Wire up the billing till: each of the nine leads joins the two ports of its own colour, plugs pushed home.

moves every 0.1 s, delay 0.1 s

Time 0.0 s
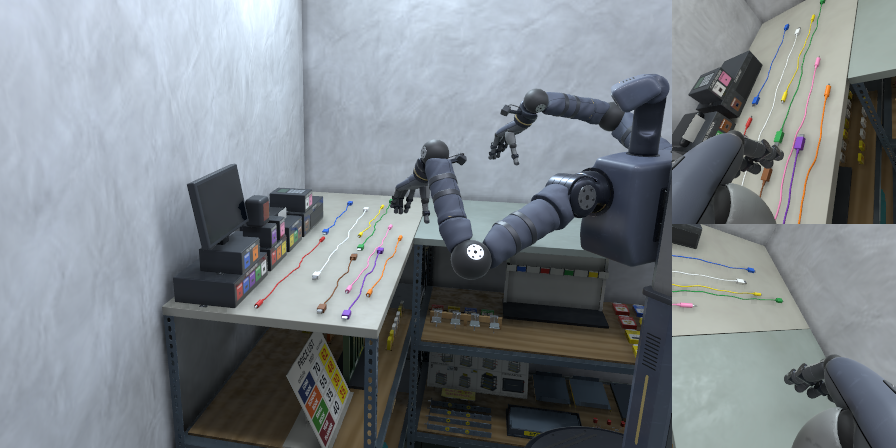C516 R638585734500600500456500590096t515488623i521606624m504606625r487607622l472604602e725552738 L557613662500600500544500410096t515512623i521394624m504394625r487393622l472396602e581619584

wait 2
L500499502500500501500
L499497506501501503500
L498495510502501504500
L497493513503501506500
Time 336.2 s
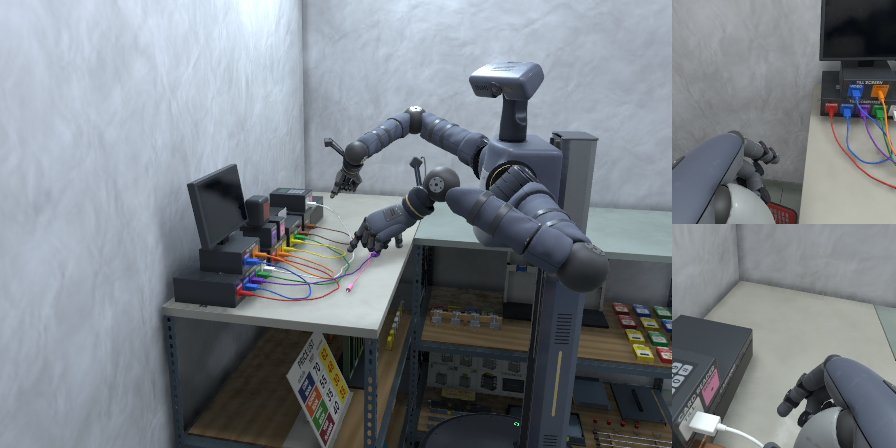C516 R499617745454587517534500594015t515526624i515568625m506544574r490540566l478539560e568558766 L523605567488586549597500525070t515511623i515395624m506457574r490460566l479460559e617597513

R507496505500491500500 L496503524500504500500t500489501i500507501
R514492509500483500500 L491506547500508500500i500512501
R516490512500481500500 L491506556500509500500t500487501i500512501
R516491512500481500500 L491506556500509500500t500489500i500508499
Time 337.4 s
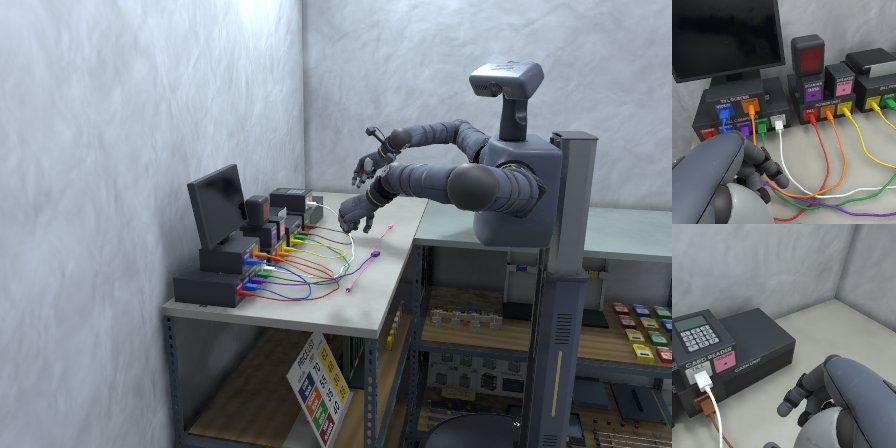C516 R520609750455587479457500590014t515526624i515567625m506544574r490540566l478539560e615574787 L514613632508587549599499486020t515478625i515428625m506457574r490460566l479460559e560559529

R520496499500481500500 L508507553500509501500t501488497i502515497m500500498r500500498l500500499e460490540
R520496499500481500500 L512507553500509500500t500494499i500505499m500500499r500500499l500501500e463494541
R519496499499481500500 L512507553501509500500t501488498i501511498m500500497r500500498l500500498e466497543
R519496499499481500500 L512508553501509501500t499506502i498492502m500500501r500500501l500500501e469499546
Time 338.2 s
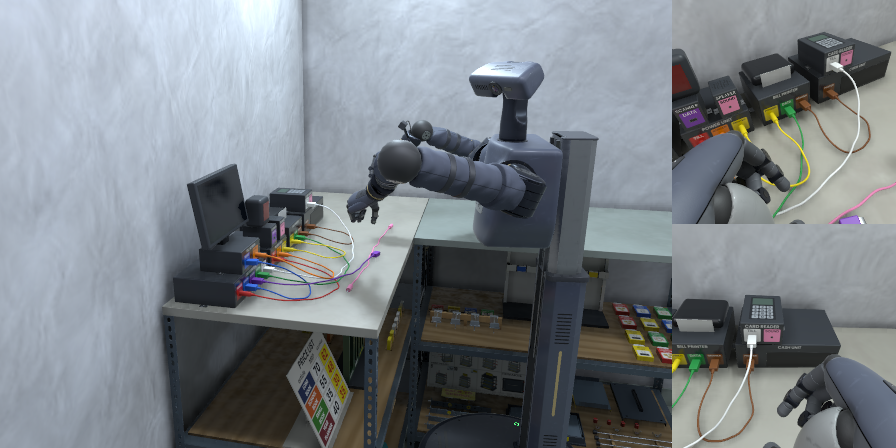C516 R537605748472586458416500555014t515526624i515567625m506544574r490540566l478539560e639594784 L523621676520587545591500459017t515476625i515430626m506457574r490460566l478461560e535556564

R510498498500488500500 L502541514501509500500
L500541503501507501500
L499526498500504501500
L499508498500501500500
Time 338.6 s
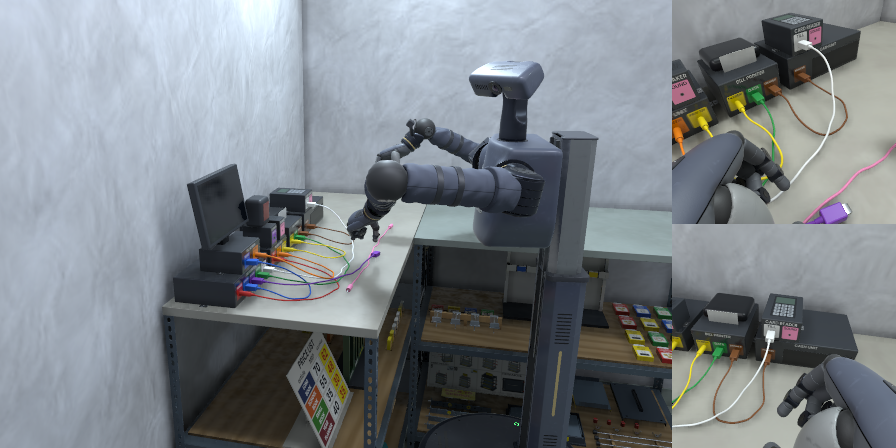C516 R540605747478586454410500543014t515526624i515567625m506544574r490540566l478539560e643598782 L524638682526587543585500448018t515477624i515430625m506457574r490460566l478461560e529569572

R501500500
L501500500500500500500
L501500501
L506504510500499500500e497504513
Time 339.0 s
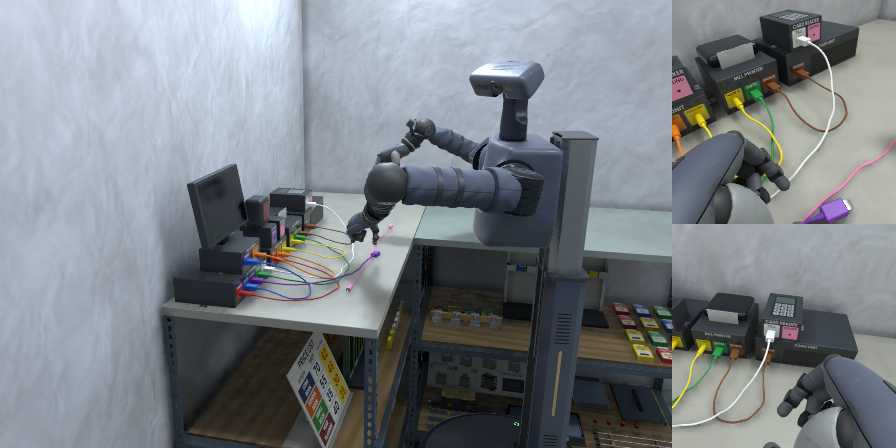C516 R541605747479586454410500543014t515526624i515567625m506544574r490540566l478539560e643598782 L524638682526587543585500448018t515477624i515430625m506457574r490460566l478461560e529570572

L512509520
L514513523500498500500
L512516520
L507520511500499500500
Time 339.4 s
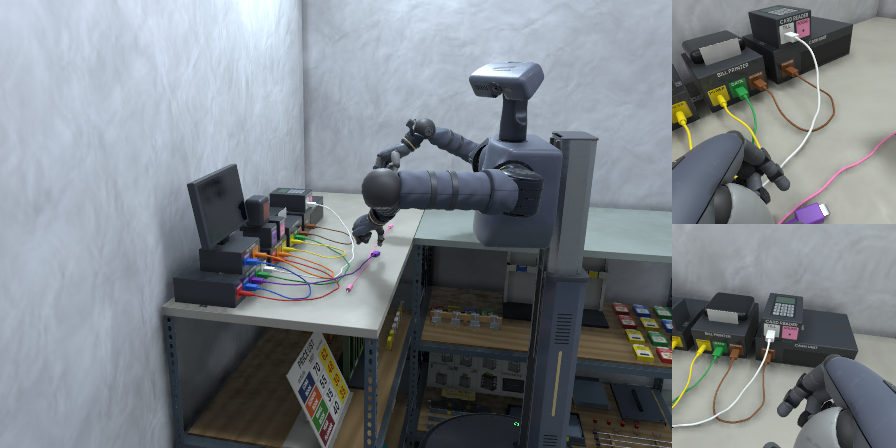C516 R540605748479586454410500543014t515526624i515567625m506544574r490540566l478539560e643599782 L529643690525587543586500449018t515477624i515430625m506457574r490460566l478461560e527575580

L502522503
L500519499
L500513499
L500506499
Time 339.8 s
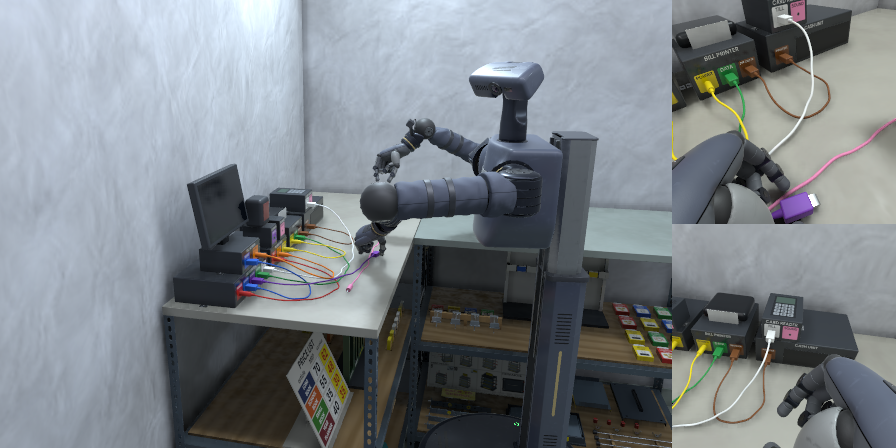C516 R540605747479586454410500543014t515526624i515567625m506544574r490540566l478539560e643599782 L530651692525587543587500450018t515477624i515430625m506457574r490460566l478461560e526583583

hold
hold
L500501500t500496500i500504500
Lt500495500
Lt499495500i500504500
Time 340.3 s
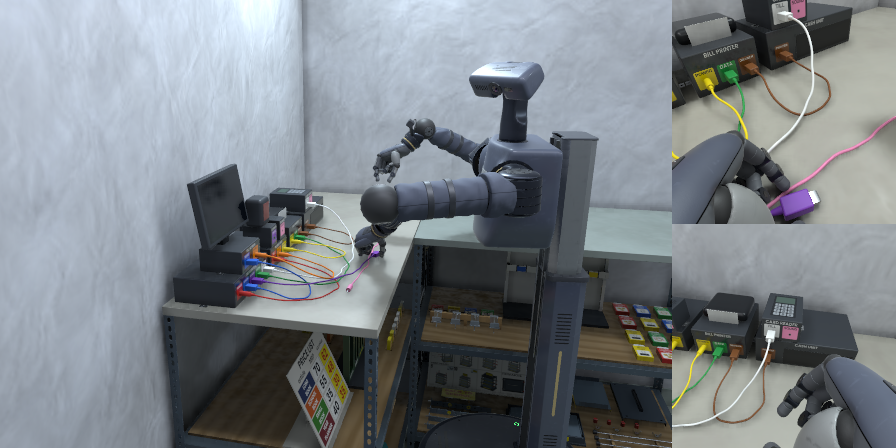C516 R540605747479586454410500543014t515526624i515567625m506544574r490540566l478539560e643599782 L530652692525587543587500450018t516476624i515431625m506457574r490460566l478461560e526585583

Lt499495500i500505500
Lt499496500
R500500500 Lt499495500i500505500
Lt499495500i500505500
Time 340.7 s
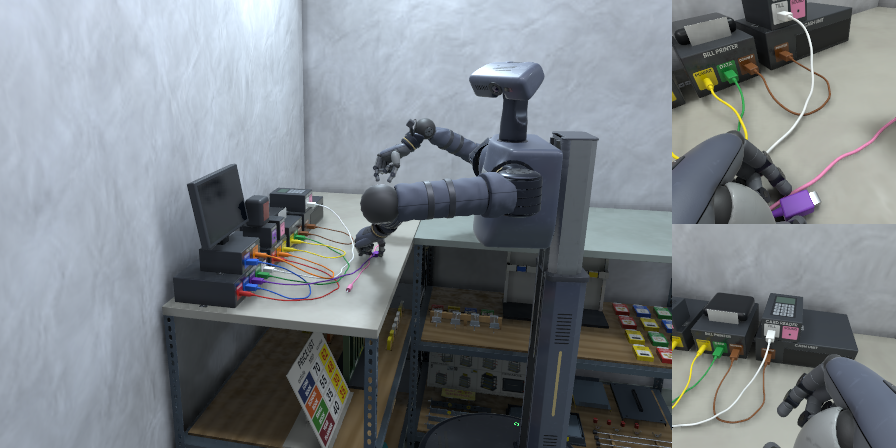C516 R541605747479586454410500543014t515526624i515567625m506544574r490540566l478539560e643599782 L530652692525587543587500450011t516472625i515436626m506457574r490460566l478461560e526585583

Lt499495500i501506500
Lt499499500i501506500
Lt499496499i501504499
Lt499489497i501510497m500500499r500500499l501500499
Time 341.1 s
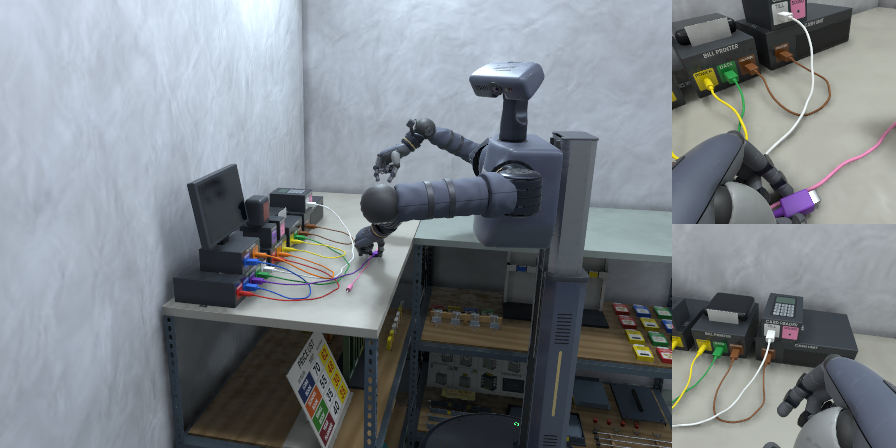C516 R541605747479586454410500543014t515526624i515567625m506544574r490540566l478539560e643599782 L530652692525587543587500450007t517470625i516439626m506457574r490460566l478461560e526585583

Lt500483496i502515495m500500497r500500497l501500497
L500500500t500481494i502517494
L500494500500499500500m500500497r500500497
L499487499500497500500t500484495i503515495m500500497r500500497l501500498
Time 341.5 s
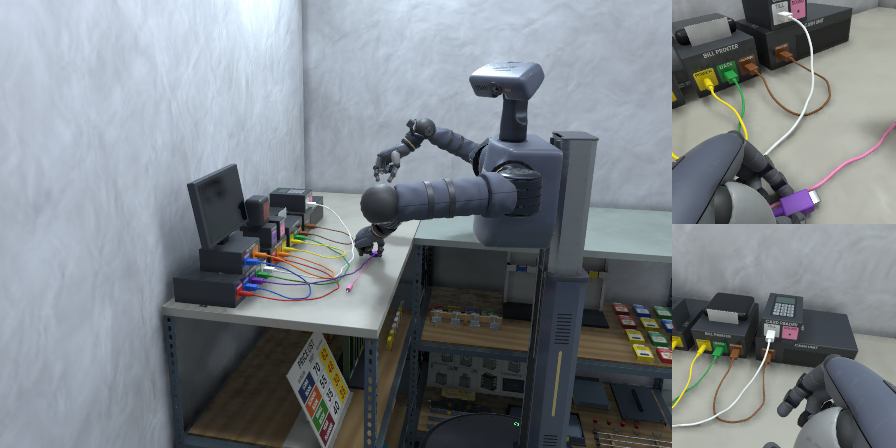C516 R541605747479586454410500543014t515526624i515567625m506544574r490540566l478539560e643599782 L530652692525587543587500450005t516469625i515440626m506457571r490460563l479461557e526584583

L498478498500491500500t500489497i502511497m500500497l501500498e499486500
L497471497500485500500t500491497i502509497m500500497r500500497l500500498
L497469497500483500500t500490498i501510497m500500497l500500498
L496470497500482500500t500488497i501512496m500500497r500499497l500500498
